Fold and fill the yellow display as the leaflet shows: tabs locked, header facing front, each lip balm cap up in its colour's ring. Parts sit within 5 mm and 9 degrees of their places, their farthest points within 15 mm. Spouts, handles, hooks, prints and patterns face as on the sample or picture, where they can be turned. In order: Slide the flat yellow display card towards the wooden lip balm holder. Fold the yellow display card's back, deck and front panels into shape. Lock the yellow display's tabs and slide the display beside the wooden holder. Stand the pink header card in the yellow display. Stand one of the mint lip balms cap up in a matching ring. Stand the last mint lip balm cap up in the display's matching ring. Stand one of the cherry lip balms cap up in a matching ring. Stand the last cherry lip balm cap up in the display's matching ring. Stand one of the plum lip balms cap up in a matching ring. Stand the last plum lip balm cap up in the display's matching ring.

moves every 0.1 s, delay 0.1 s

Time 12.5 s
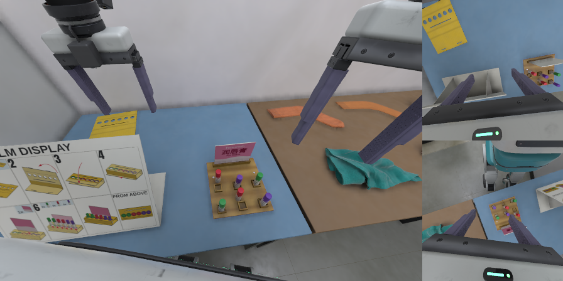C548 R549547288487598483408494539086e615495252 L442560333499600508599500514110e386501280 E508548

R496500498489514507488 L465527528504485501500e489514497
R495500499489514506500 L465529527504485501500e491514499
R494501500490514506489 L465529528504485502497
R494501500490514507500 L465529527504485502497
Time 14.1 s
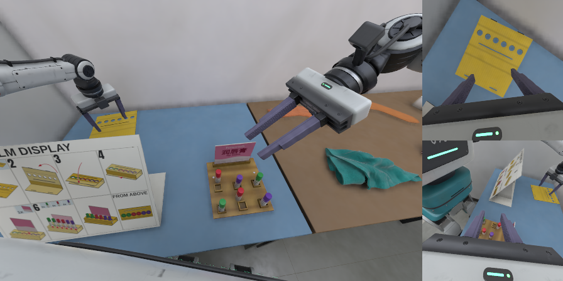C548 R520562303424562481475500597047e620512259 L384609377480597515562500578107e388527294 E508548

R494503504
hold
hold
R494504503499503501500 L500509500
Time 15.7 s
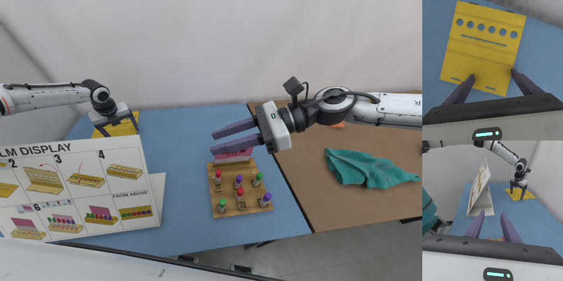C548 R499573315411545506510507599047e617523268 L397623372484596523584501554107e384530291 E508548

R484507509498509503500 L536508486498519497500e497498497
R484507509498509503500 L537507488498518496500
R483506509499509503500 L537507491499518496500
R483506508499510502500 L537507492499518496500
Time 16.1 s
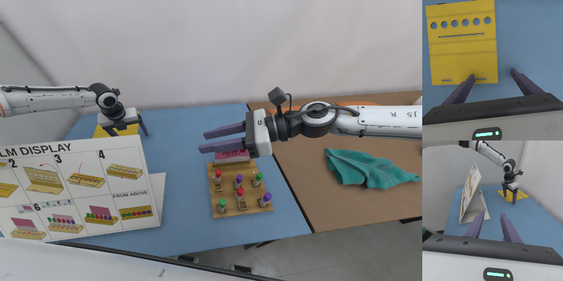C548 R491576318410541517522510597047e613524272 L410623367490596525596503529108e384529290 E508548

R483506508499510502500 L537506494500518497500
R483505508500510502500 L537506495500519497500
R484505508500510502500 L535506497499519497500e505502505
R484505508499510502500 L536507498499520497500e508501508
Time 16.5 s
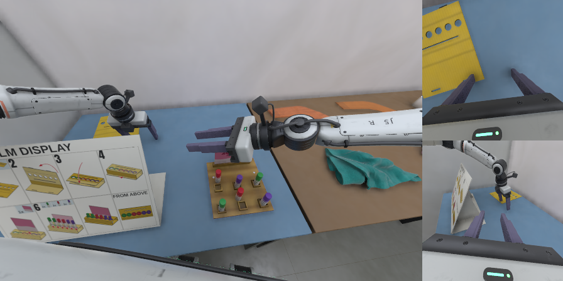C548 R484578322413539530536511592047e607523277 L423623366496596527600503503108e386529292 E508548

R484505508499510502500 L536506500499520497500e509500508
R484505507499509502500 L536506502499520497500
R487505507499508501500 L536506505499520497500
R493502505 L535506506499520498500
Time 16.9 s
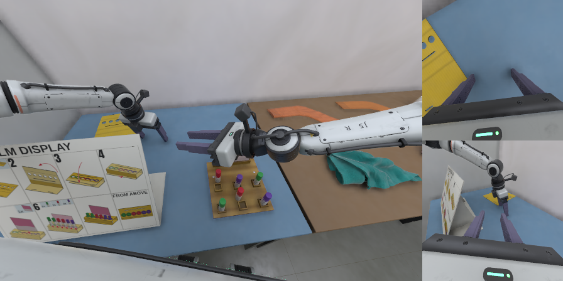C548 R477580324417537541548514586047e599521282 L436623367506597525597501475107e390529295 E508548

L533505506500518499500
L527505506501514499500
L521505505501510499500
L512505504501506499500
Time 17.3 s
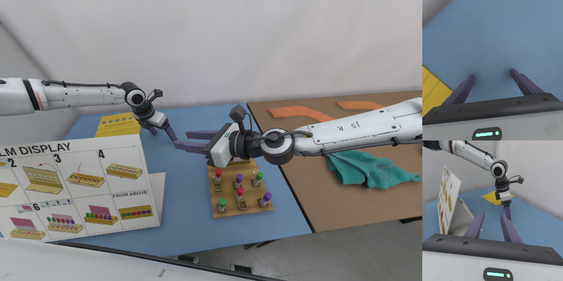C548 R477580325417537542549514586047e598521283 L446623369511597522589500455107e395531299 E508548

hold
hold
hold
hold
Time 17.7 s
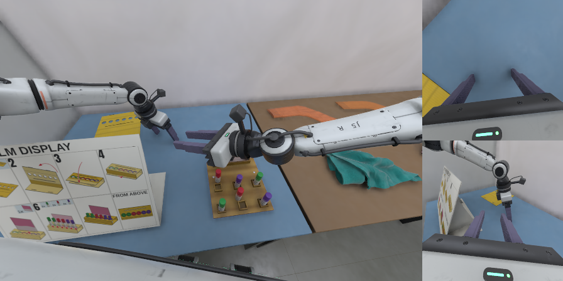C548 R477580325417537542549514586047e598521283 L447623369512597523588500453107e395531300 E508548

hold
R500501502
R499501502
hold
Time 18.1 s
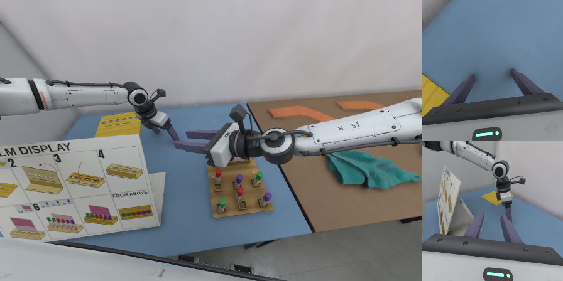C548 R477580325417537542549514586047e598521283 L447623369512597523588500453107e395531300 E508548

hold
hold
L500493501
R500501501 L497482502500499500500
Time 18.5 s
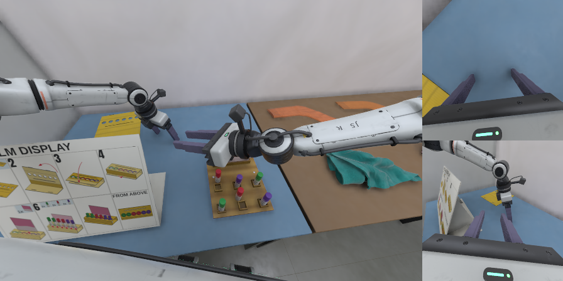C548 R477580325417537542549514586047e598521283 L447622369512597523588500453107e395530299 E508548

L484475510502495499500e492488493
L469478518504489499495
L459487524506485499500
L454496527507484500492
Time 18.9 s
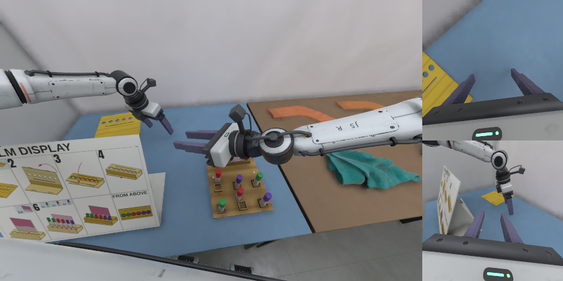C548 R477580325417537542549514586047e598521283 L436614376509595530594501466107e391527296 E508548

L452500528507484500500e493504495
L452500528507483500490e496502497
L451499527507483500500e498502499
L451499527507483500497
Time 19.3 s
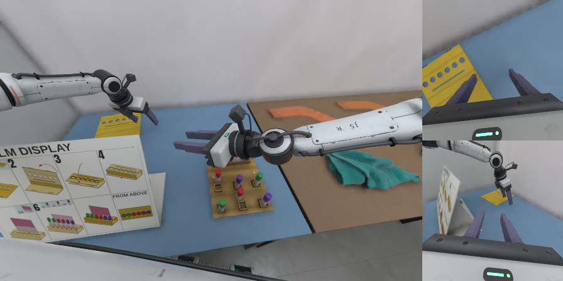C548 R477581325417537542549514586047e598522283 L415614388501592540600503491095e389529294 E508548

L452500527507484499500
L452500527507484499497
L452499527507483500500
L455500526507484500500
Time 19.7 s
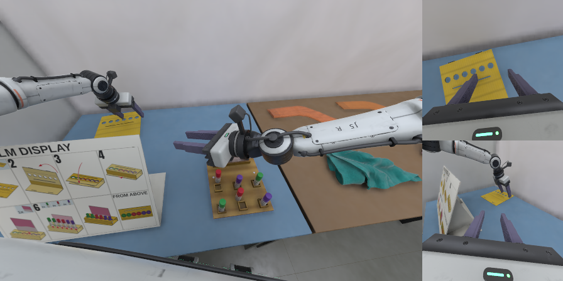C548 R477581325417537542549514586047e598522283 L396614399493588547599501513089e390532295 E508548

L468507518505489500500
L483512510503494500500
L494509505
hold
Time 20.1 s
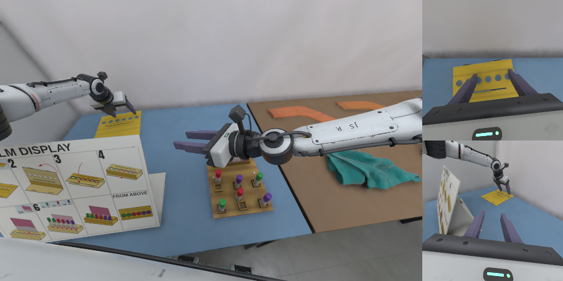C548 R477581325417537542549514586047e598522283 L384617405486585551596499527089e394539299 E508548

hold
hold
Le501497501
Le503492503
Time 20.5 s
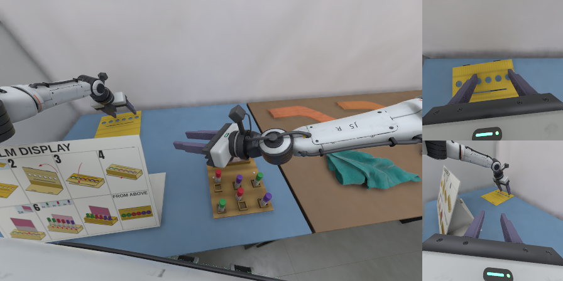C548 R477581325417537542549514586047e598522283 L384617405486585551596500527089e395538299 E508548

hold
Re499500500 L500500500e504492503
Re501505500 Le507490503
hold
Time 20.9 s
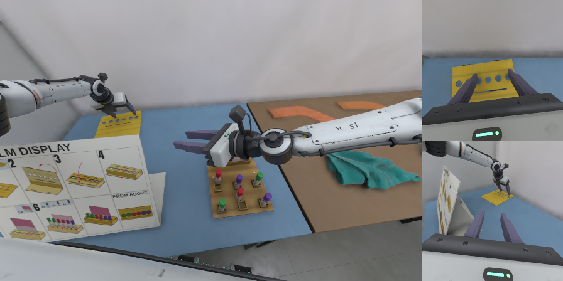C548 R477581325417537542549514586047e599522283 L384617406486585551596499527089e397534300 E508548

hold
hold
L499506500
L499511500500499501500
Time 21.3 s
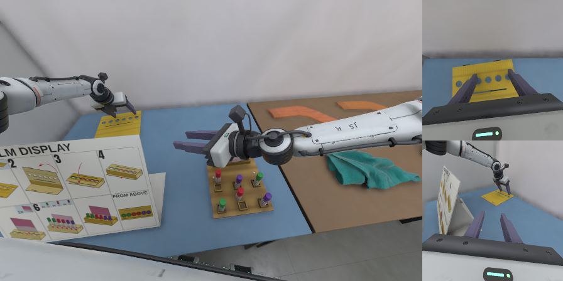C548 R477581325417537542549514586047e599523283 L384618406486585551596500527089e397535301 E508548

L499514499
L499512499
L499507500
hold
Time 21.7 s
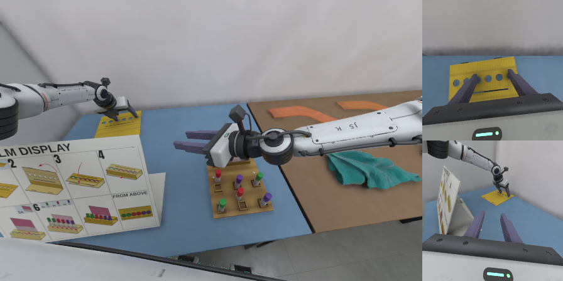C548 R477581325417537542549514586047e599523283 L384623405485585551596500528089e398537301 E508548

hold
L500501500500500500489
hold
hold
hold
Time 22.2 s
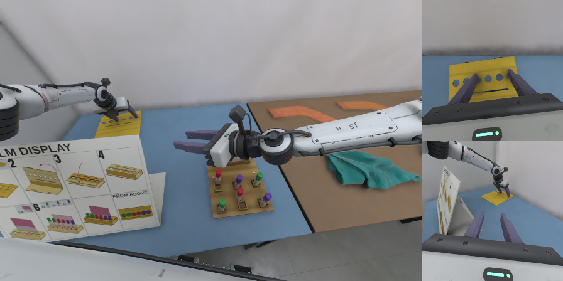C548 R477581325417537542549514586047e599523283 L384623405485585551596500528079e398538301 E508548

hold
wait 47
L510501498499504500500e496501497
L521501495499508500500e490499492
L531501493500512500500e487500492
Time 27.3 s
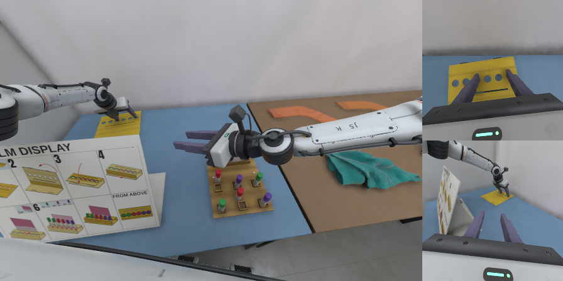C548 R477581325417537542549514586047e599523283 L385622405486585551597500526078e397537301 E508548

L537501492500514500500e488499492
L539502492499514499500
L539502491499515499500
L539502491499515499500
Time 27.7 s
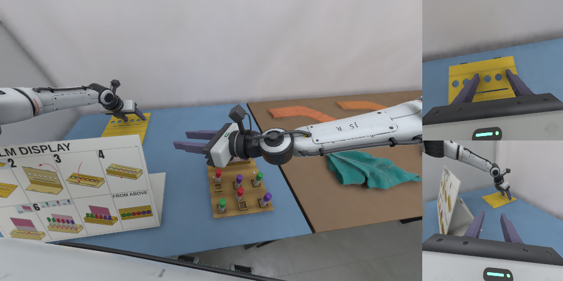C548 R477580325417537542549514586047e599523283 L401622401496585553600501505079e392536297 E508548

L538502490499515499497
L539502490499515499500e498498498
L539502490500515499500e499498500
L539502490500515499490e501499501
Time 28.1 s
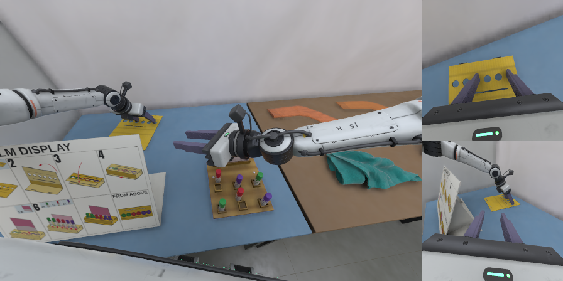C548 R477581325417537542549514586047e599523283 L417622397508585552599501483078e391535296 E508548

L538502490499516499500
L539502490499516500500
L539503490499516500500
L539504490499516499509
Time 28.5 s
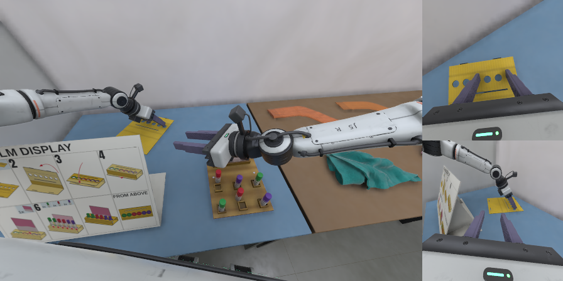C548 R477581325417537542549514586047e599523283 L433622393519585549592502461068e392536297 E508548

L538504490499516499500
L540504489499517499500e508503505
L540505489499517499500
L539505489499517499500
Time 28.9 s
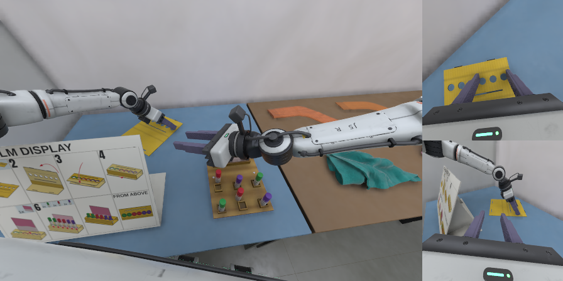C548 R477581325417537542549514586047e599523283 L449622389531585542580501440077e395537299 E508548

L539504490500517499500
L539504490500518499500
L538504490499517499500
L531504492499514499500e515508509
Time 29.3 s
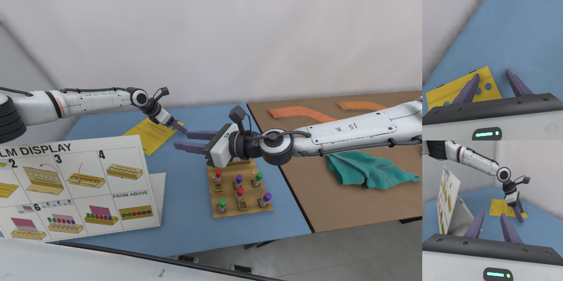C548 R477581325417537542549514586047e599523283 L464622384540585534563502422078e400540302 E508548

L523504495499511498500e511506505
L513504497
L506504499499502499500
hold
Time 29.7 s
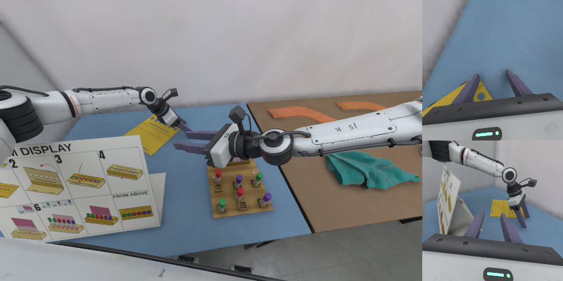C548 R477581325417537542549514586047e599523283 L472623382544585529553501415078e402541304 E508548

hold
L498494500498499499500
L494486501498496499500
L483485507499489501500
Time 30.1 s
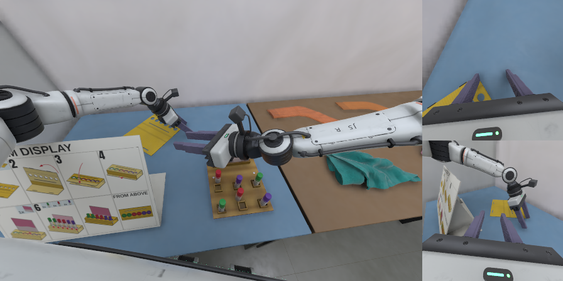C548 R477581325417537542549514586047e599523283 L472621382544585528554500416078e402540303 E508548

L475493509499483502500
Re499500500 L471498510499481502500e494487496
L471501509499481502500e495488497
L471500510499481503500e497488497
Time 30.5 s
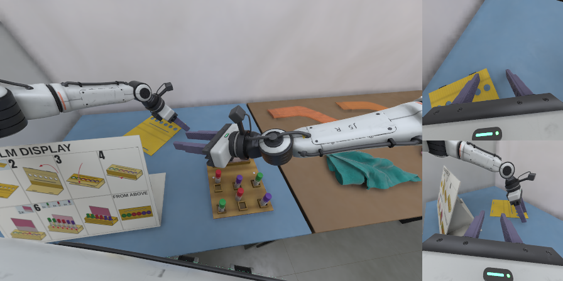C548 R477581325417537542549514586047e599523283 L461618385534587537572501431078e399534302 E508548

L471500509499481503500
L472500508499481503500
L471500508499481503500
L471500508499481503500
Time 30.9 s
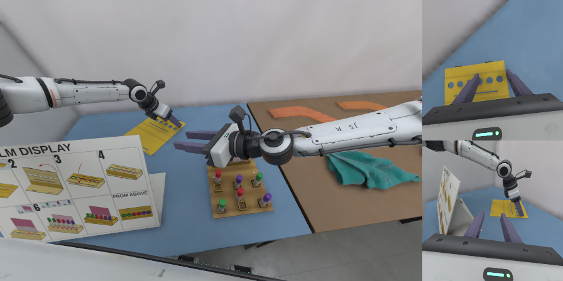C548 R477581325417537542549514586047e599523283 L449618389519588543589503454078e398531301 E508548

L471500508499481503500
L472500507499481503500e507494504
L472501507500481503500
L475502507500483502500
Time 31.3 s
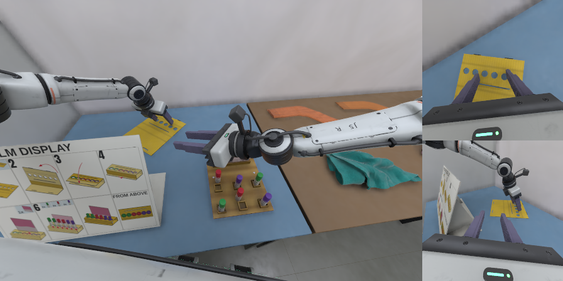C548 R477581325417537542549514586047e599522283 L436618393502589545598507482078e400528302 E508548

L480505505499486502500e504509503
L487510502499492502500
L496512501
L500508500
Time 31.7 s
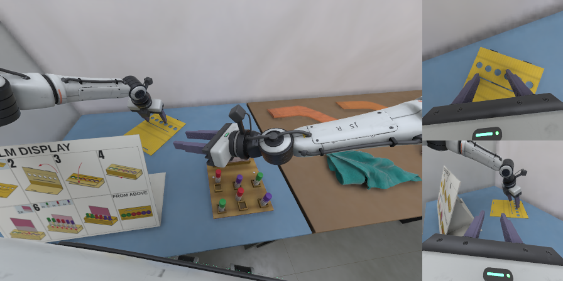C548 R477581325417537542549514586047e599522283 L429621394492590544600509498078e402532303 E508548

hold
L500502500500500500500
hold
L501502500
L507502498
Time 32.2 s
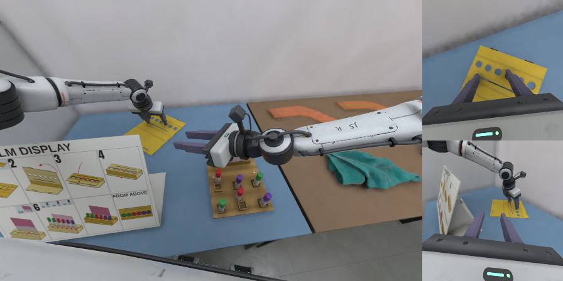C548 R477581325417537542549514586047e599523283 L429622395493590544600509498077e402532303 E508548

L514502495
L520502494
L522502493
L521502494
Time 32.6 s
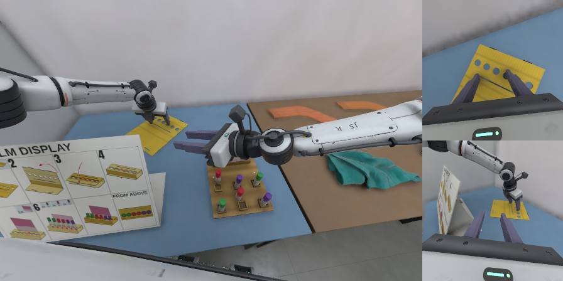C548 R477581325417537542549514586047e599523283 L435622393492589544600509499077e404532304 E508548

L521502493
L521502493
L521502493e509497504
L521502493e510495504
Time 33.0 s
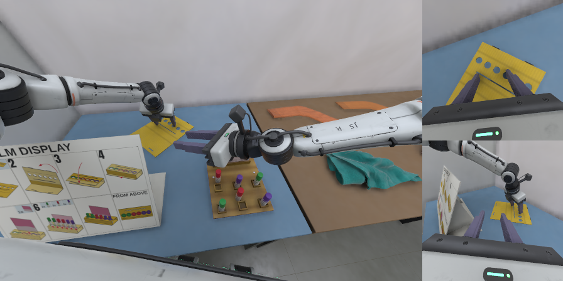C548 R477581325417537542549514586047e599523283 L443622390492589544600509499077e407531306 E508548

L521502493
L520502494
L517502494
L511502496
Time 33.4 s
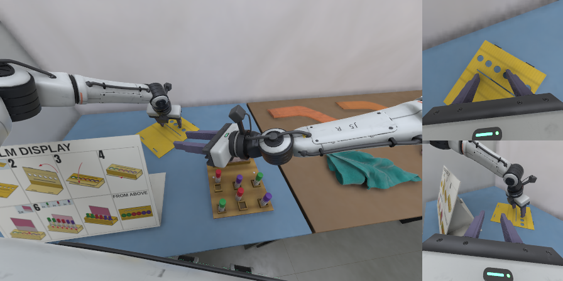C548 R477581325417537542549514586047e599523283 L450622388492589544600510499077e410530307 E508548

L506502498
hold
hold
L503495498
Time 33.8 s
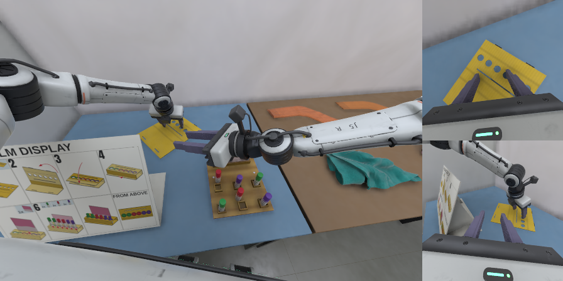C548 R477581325417537542549514586047e599523283 L452622387492589544600509499077e411530307 E508548

L506489495500503500500
L514489489500507500500
L522496482500511500500
L522502483500511500500
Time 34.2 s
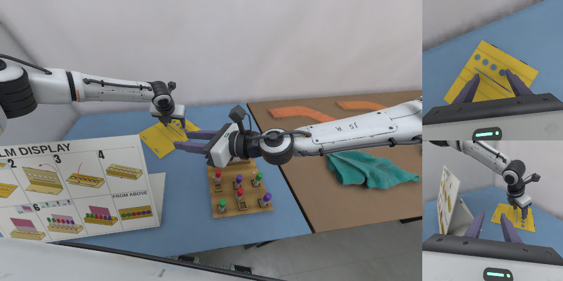C548 R477581325417537542549514586047e599523283 L458619382497589545599509489078e409528306 E508548

L518506487500508500500e501498500
L510509492499504500500e503500501
L504509497e502503501
L499507500e500503500
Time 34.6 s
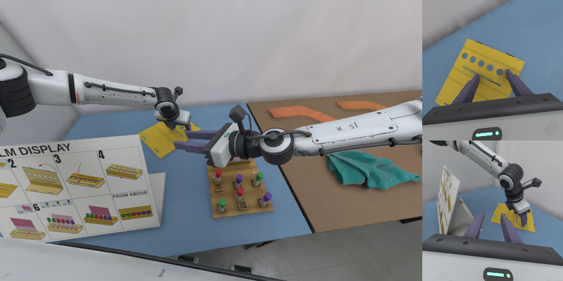C548 R477581325417537542549514586047e599523283 L463621378500590544598509481078e409527307 E508548

hold
L499502500500500500500
hold
L498502499
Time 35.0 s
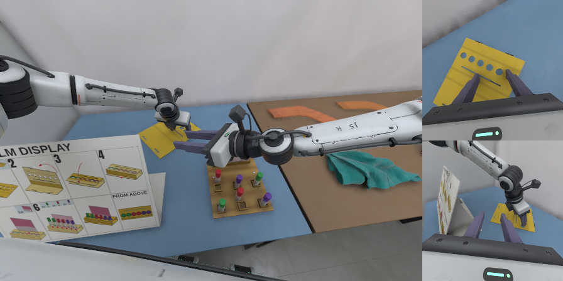C548 R477581325417537542549514586047e599523283 L463622379501590544598509481078e409528307 E508548

L493502497
L488502494
L486501492
L485502492
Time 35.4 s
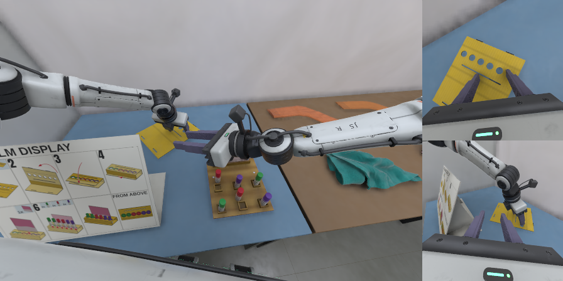C548 R477581325417537542549514586047e599523283 L459622377501589545598508481078e406528305 E508548

L486502492
L487502493
L491502495
hold
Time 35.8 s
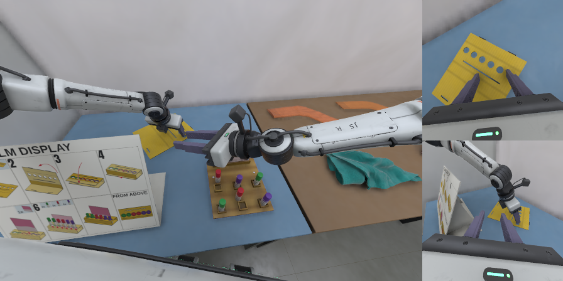C548 R477581325417537542549514586047e599523283 L455622374501589545598508481078e401528303 E508548

hold
hold
L501491500499502501500
L505482500498504502506
L515482500496509502500e510488504
